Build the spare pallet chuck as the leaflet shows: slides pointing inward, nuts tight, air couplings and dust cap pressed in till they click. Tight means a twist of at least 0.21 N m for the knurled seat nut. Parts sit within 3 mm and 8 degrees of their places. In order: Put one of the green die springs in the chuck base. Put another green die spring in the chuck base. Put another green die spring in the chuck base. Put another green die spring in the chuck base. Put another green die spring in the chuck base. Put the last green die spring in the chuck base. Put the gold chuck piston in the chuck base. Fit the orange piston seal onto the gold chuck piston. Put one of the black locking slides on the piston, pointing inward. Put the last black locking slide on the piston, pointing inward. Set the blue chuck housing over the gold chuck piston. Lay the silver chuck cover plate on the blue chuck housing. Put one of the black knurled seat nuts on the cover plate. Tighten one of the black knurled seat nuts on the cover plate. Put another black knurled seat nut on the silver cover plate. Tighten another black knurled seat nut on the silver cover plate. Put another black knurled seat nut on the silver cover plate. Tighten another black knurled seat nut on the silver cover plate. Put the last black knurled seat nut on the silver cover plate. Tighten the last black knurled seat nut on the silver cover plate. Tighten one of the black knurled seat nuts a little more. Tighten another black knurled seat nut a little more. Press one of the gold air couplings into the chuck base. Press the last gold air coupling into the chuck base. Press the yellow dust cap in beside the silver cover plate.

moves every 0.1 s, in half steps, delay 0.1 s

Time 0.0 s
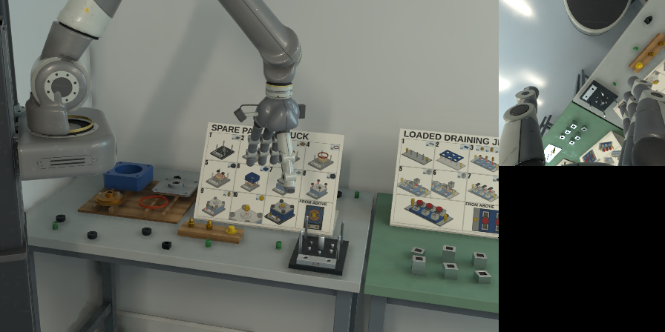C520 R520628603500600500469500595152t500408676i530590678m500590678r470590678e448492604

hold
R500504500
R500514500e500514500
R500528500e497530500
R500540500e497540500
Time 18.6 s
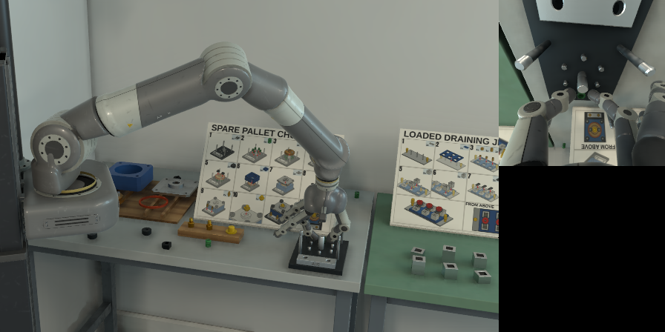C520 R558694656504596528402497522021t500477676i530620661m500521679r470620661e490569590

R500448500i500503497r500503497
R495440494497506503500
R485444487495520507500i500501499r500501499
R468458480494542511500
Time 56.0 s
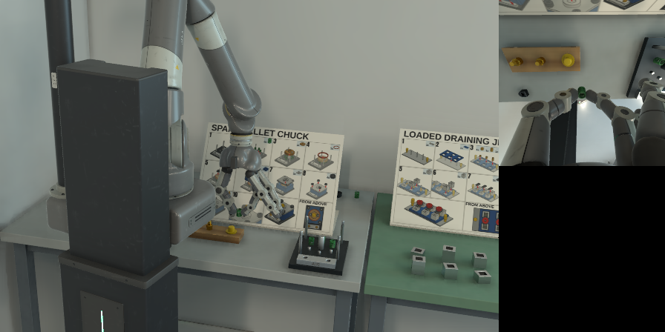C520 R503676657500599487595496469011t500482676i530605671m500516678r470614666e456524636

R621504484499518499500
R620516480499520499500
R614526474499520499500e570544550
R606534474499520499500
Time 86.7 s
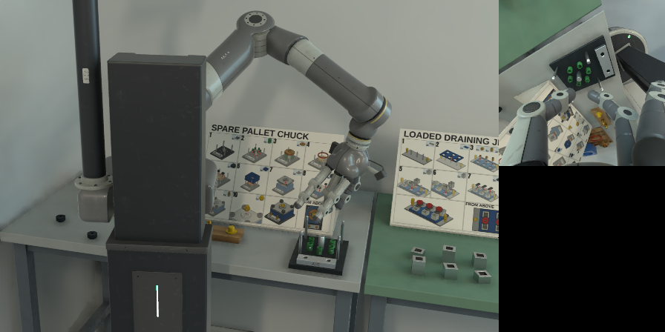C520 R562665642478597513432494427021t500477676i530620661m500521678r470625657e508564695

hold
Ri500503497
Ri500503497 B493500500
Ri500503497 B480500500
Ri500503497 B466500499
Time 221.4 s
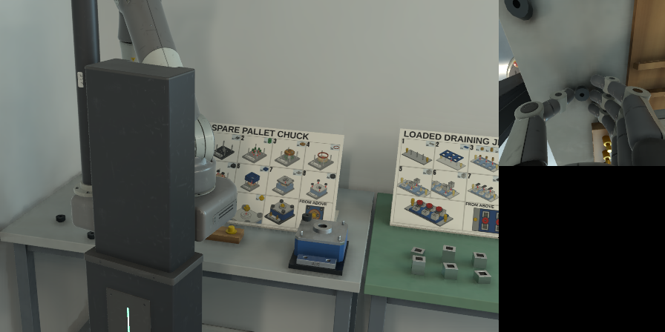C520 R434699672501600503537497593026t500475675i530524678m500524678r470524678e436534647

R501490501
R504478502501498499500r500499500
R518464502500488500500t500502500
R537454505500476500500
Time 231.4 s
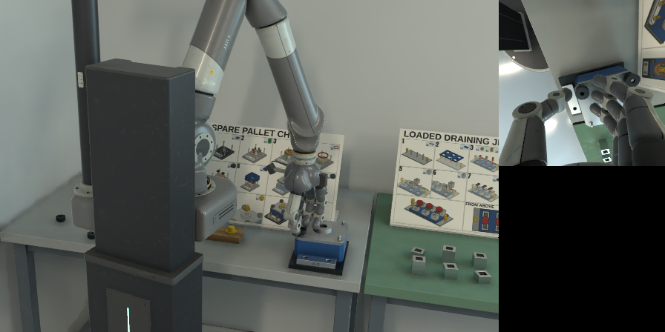C520 R541678639502600503550496586034t500470676i530527678m500528678r470527678e495522623

R504500499500388500500
R503502500500388500500
R501500501499388501500e516502488
R501500501499388501500
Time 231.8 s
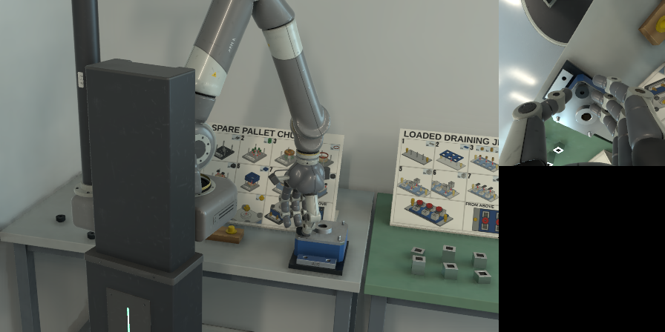C520 R541678639499600503457497590034t500470676i530527678m500528678r470527678e500522618

R503500503500388500500
R503502503500388500500
R501504501500390500500
R500510503500402500500
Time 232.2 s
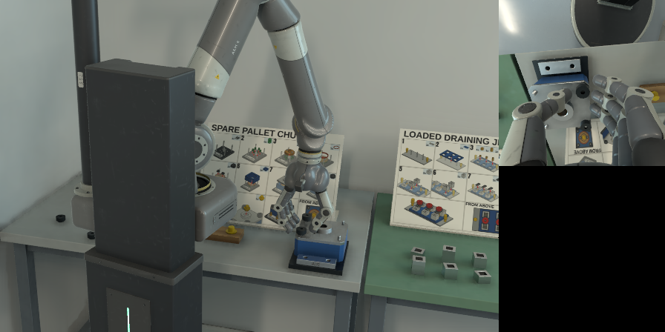C520 R542678640497600500403497526034t500470676i530527678m500528678r470527678e503522615

R500512503500420500500
R500508503500454500500
R500502500500486500500
hold
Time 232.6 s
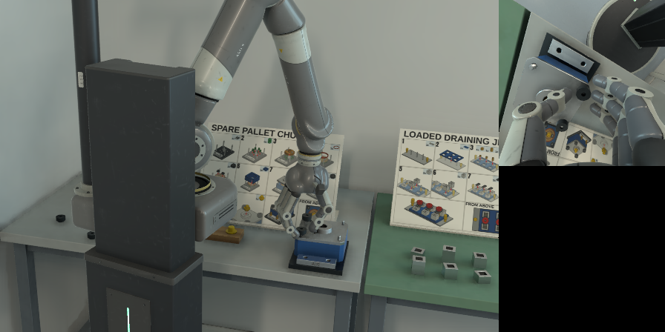C520 R542680640497600499403497477034t500470676i530527678m500528678r470527678e507524613

hold
Rt500504500i500496500m500495500r500496500e506502489
R500500500500506500500r500495500
R500500500501508501500t500504500i500496500m500494500r500495500
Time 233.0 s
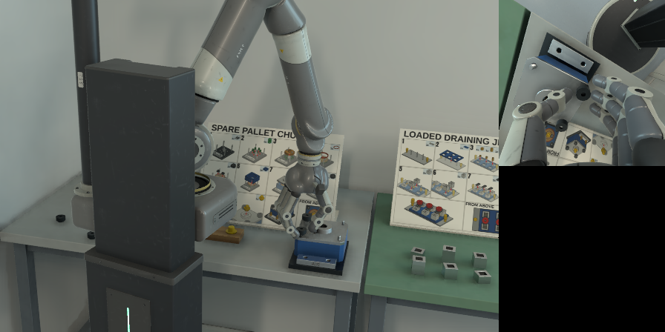C520 R542680640497600499402497478031t500471676i530526678m500526678r470526678e508524612

R500500500500514500500t500504501i500496501m500499500r500495500
R501500499500538500500t500504500i500496500r500495500
R501500499500568500500t500504500i500495500
R500500497500592500500t500501499i500499499m500497499r500499499
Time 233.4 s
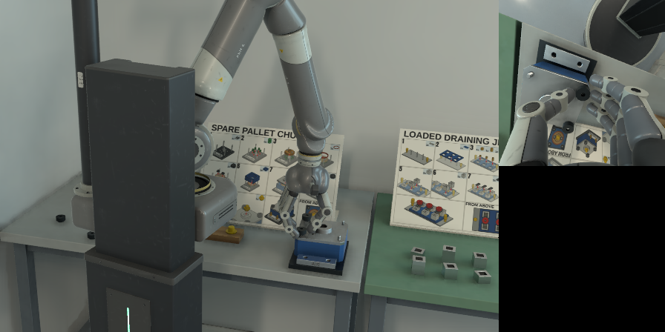C520 R542680640496600500400496501026t500476676i530521678m500525679r470520678e508524612

R499500499500606500500t500505498i500498499m500494498r500499499
R497500497500612500500t500509496i500497498m500491497r500496498
R497500497500614500500t500513495i500495498m500491497r500495498
R497500497500614500500
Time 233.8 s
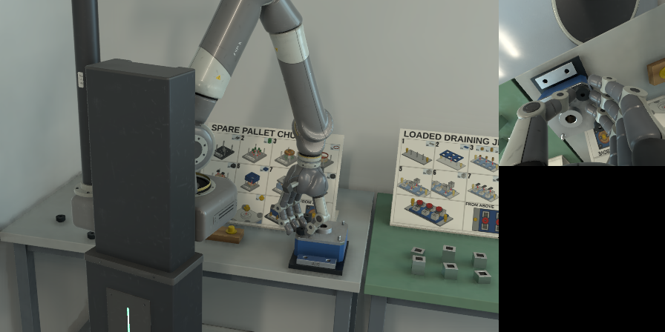C520 R542680639497600503432496573022t500478675i530518677m500523678r470517677e505523615

R496500498500612500500i500497499m500491498r500497499
R496500501500612500500t500511496i500498500r500498500
R494500503500614500500m500490498
R496500504500614500500
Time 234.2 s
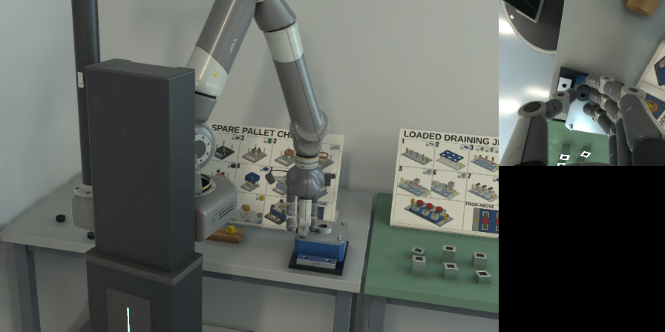C520 R541681639500600504512496599021t500479674i530515676m500523678r470514676e501523619

R496500504499612501500i500499500r500499500
R496500504499612501500t500512496i500499500m500490497r500499500
R497500506499612499500m500489497
R498500507499612499500i500499500r500499500
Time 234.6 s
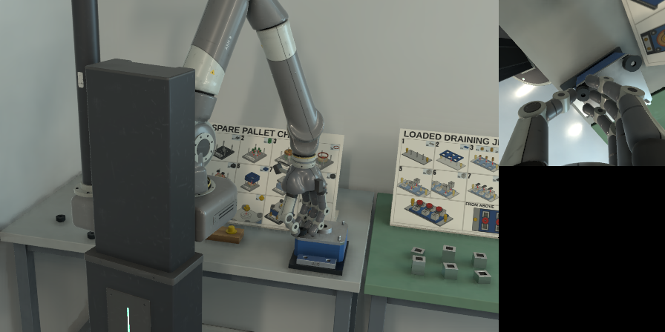C520 R541681639503600502584497555021t500480675i530514676m500523679r470513676e497523626

R498500507500612500500m500488497
R501500507500612500500i500499500r500499500
R501500507500612500500
R503500506500614500500t500510497
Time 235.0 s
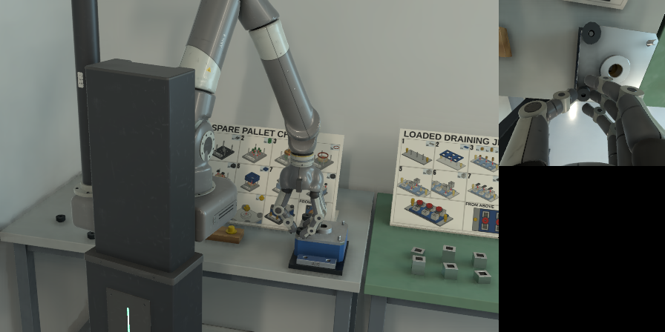C520 R540681639503600500598497482020t500480675i530513676m500524679r470512676e491525635

R503500506500614500500t500509497e467524562
R504500504500612500500t500508498i500501501m500488497r500501501
R504502504500612500500t500506498i500502501m500490497r500502501
R506502503500612500500t500505499
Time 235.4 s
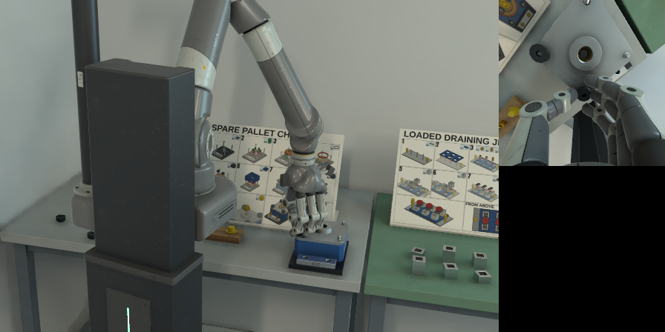C520 R541680640502600497540497409021t500480675i530513676m500524679r470512676e484529647

R504500502500612500500t500503499i500503501m500491498r500503501
R504502502500614500500t500502500m500492498
R503502500500614500500t500501500i500503501r500503501
R503502500500612500500t500500499
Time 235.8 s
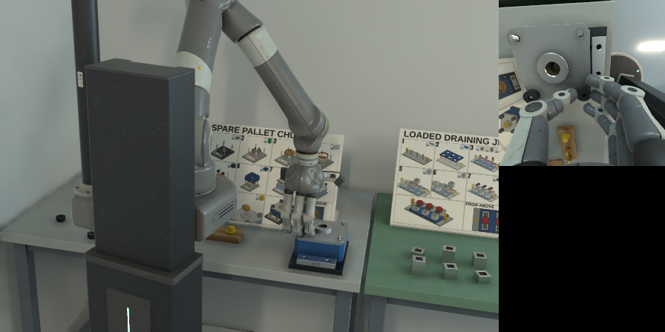C520 R541680640499600497456497410022t500480676i530516677m500525679r470515677e478538660

R501502499500612500500t500500499m500493498
R501502499500614500500i500502500r500502500
R501502499500610500500t500502500i500501500m500492498r500501500
R501500499500598500500t500506498i500499499m500491497r500499499
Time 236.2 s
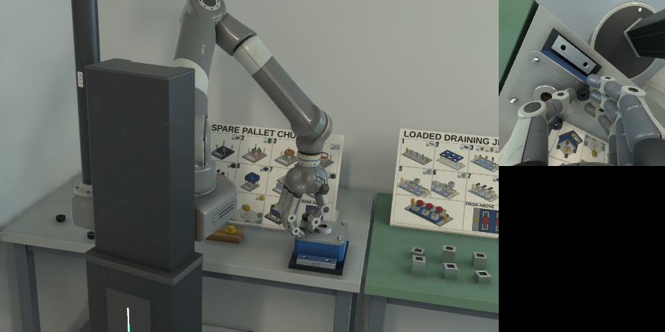C520 R542681640497600499403497475022t500478675i530518678m500524679r470517678e473550672

R501500499501580501500t500510497i500496499m500489497r500496499
R501502499501546501500t500511496i500495498m500489496r500495498
R500500500500516500500i500496499
R500500500t500507498i500499500m500490497r500499500
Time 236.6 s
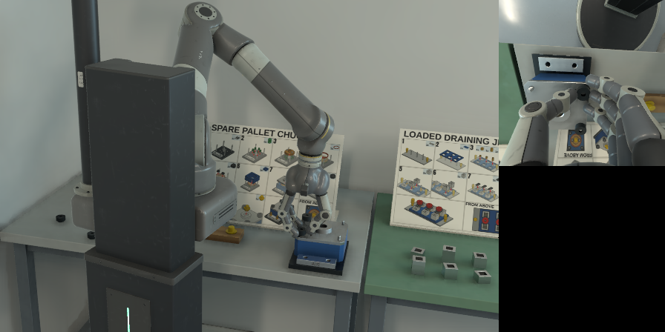C520 R542681640496600501403496524021t500480675i530514676m500524679r470513676e471558679

Rt500505499i500502501m500490497r500502501
R500500500500498500500t500504499i500501501m500493498r500501501
R500500500500496500500t500501500i500500499m500497500r500500499
R500500500500494500500t500499500i500500499m500501500
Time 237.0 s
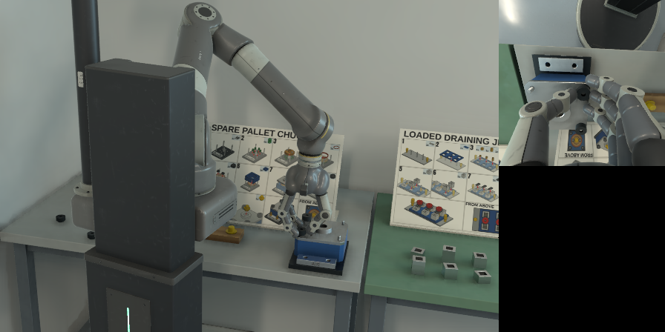C520 R542681640497600501403497524021t500479676i530515677m500524679r470513677e471558679

R500498500500492500500t500498500i500501500m500502500r500501500
R499496501500486500500t500497499i500504500m500503499r500504500
R499490501500462500500t500496499i500505500m500504499r500505500
R499488501500432500500t500493500i500510501m500504499r500511501
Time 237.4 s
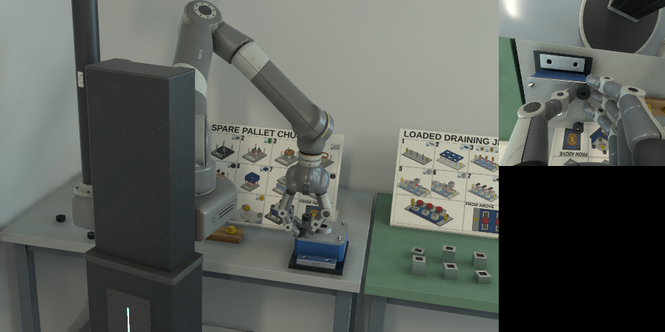C520 R542680640497600501401497517025t500477676i530515676m500526679r470514676e471557678

R500492500500408500500i500509502m500501500r500510502e512446457
R500498500500394500500i500508502r500509502e519442450
R500498503500388500500
R498498504500386500500
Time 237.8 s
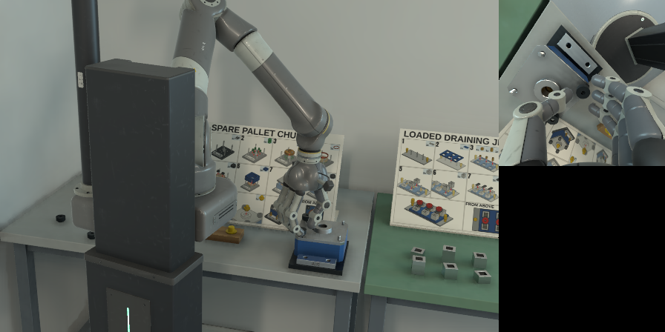C520 R542679640497600498417497444034t500471675i530526678m500529679r470525678e473546669

R497500503500388500500
R497500500500388500500i500501500r500501500
R497500500500388500500m500499499
R496500501500388500500
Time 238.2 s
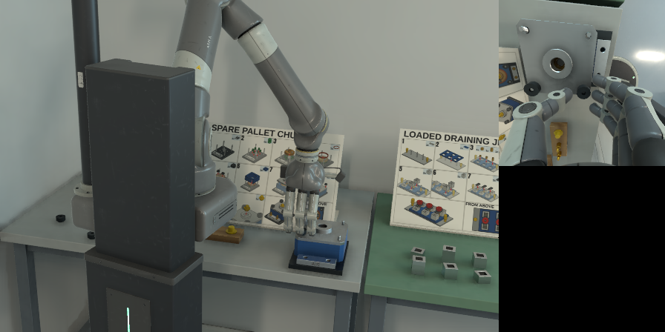C520 R541679640499600497479497402034t500471676i530527678m500528679r470527678e478535657

R496500498500388500500
R497498497500388500500
R499498499500388500500
R499500499500388500500
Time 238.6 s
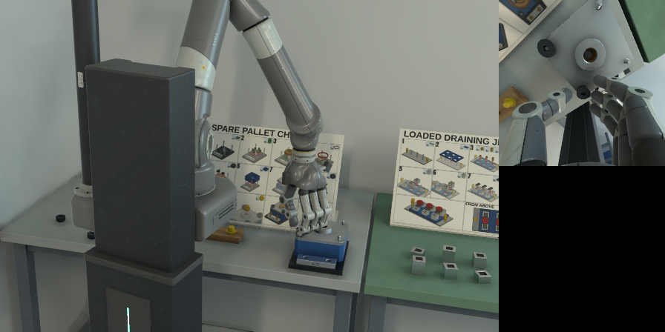C520 R541678640502600497569497428033t500471676i530527678m500527678r470527678e484528644

R497500497500388500500
R499500496500386500500
R500500497500388500500
R500500497500388500500
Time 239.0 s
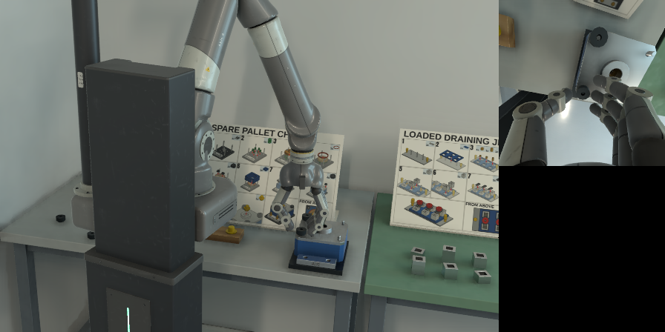C520 R540679640504600500600496496033t500471676i530527678m500527678r470527678e490523633

R500500497501390501500
R502498496501392501500
R503498497500392500500
R504500499500392500500
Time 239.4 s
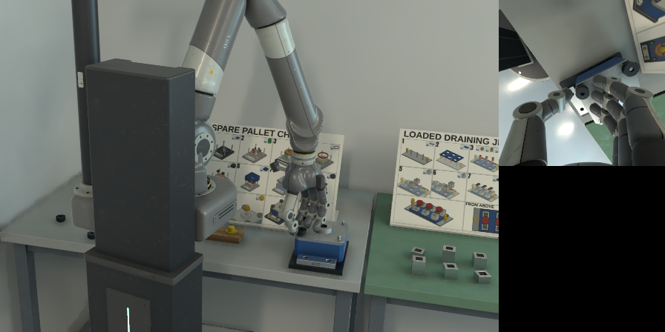C520 R541678639502600503561496579033t500471676i530527678m500527678r470527678e495522624

R503500500499392501500
R503500500500390500500
R503500500500388500500
R503500500500386500500
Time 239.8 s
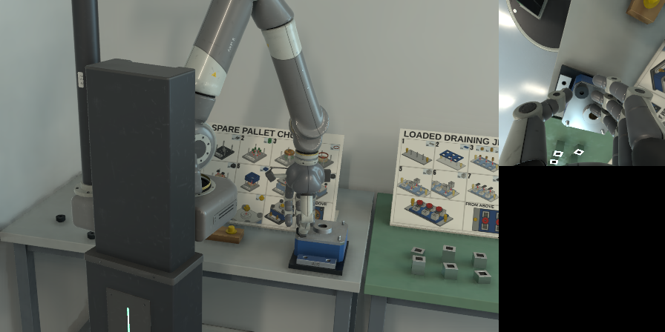C520 R541678639500600503482497598033t500471676i530527678m500527678r470527678e500522618

R501500501500386500500
R503500503500388500500
R503502503500388500500e516504491
R501504501500388500500
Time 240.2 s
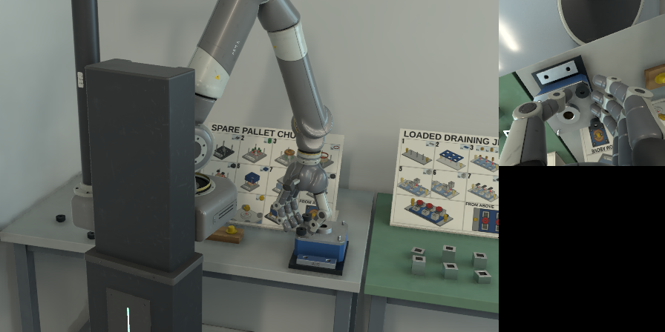C520 R542678640497600502413497549033t500471676i530527678m500527678r470527678e504522614

R500508503500400500500
R500512503500416500500
R501510501500446500500
R500504500500480500500
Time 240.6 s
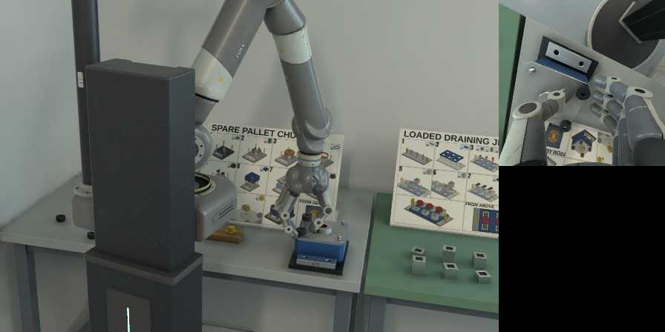C520 R542680640497600499402497481033t500471676i530527678m500527678r470527678e508524612

hold
hold
R500500500500504500500t500502500i500497500m500498500r500498500
R500500500500506500500t500504500i500495500m500496500r500496500
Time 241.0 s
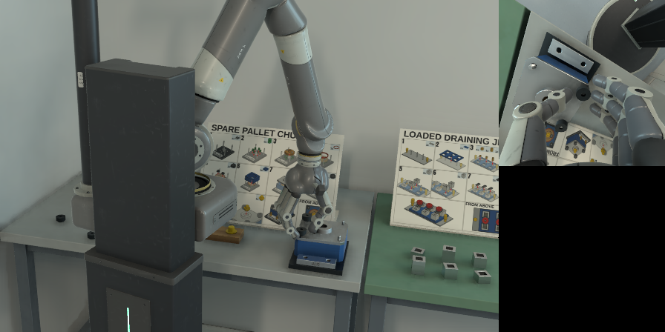C520 R542681640497600499403497477033t500471676i530527678m500527678r470527678e508524612

R500500500500508500500i500495500r500496500
R500500500500514500500t500504500i500495500m500501500r500496500
R501500499500538500500t500504500i500495500m500501500r500496500
R501500499500568500500t500504500r500496500
